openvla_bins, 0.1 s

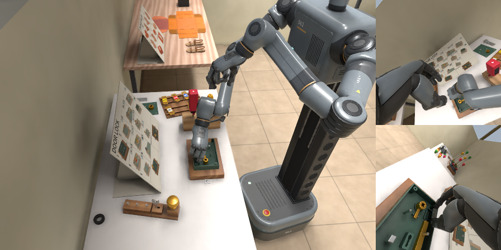R 39 133 1208, -25 73 64, -5 65 -76, 12, tips 17 27 123, 25 67 125, 6 44 69, -13 41 62. L 123 -153 1008, 0 73 69, 99 -9 9, 39, tips 17 -19 123, 26 -74 124, 6 -75 125, -13 -40 67. Base. Camera 1005, -1 -73 -69

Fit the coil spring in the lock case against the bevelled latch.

128 128 128 128 128 128 0 128 128 128 128 128 128 128 128 128 128 128 128 128 128 128 128 128 128 104 128 128 128 128 128 128 128 128 128 128 128 128 128 128 128
